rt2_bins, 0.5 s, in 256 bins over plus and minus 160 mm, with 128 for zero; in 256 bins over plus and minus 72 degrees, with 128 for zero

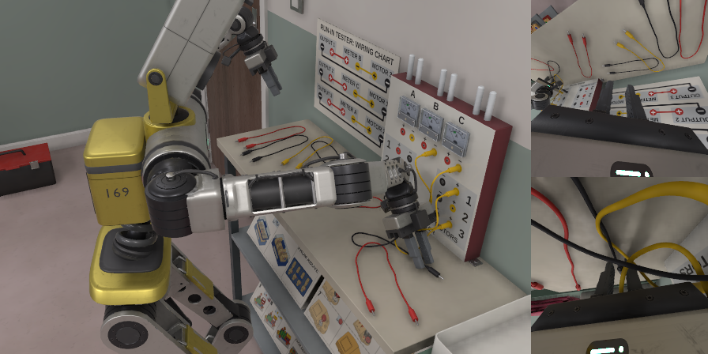R 571 -112 16, 26 -52 -82, 90 44 0, 19. L 312 387 244, 44 -15 -88, 31 95 0, 23. Base. Camera 111 -972 798, 10 85 -52, 99 -13 -1

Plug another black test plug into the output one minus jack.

0 118 136 151 128 128 128 202 128 128 128 128 128 128 202 128 128 128
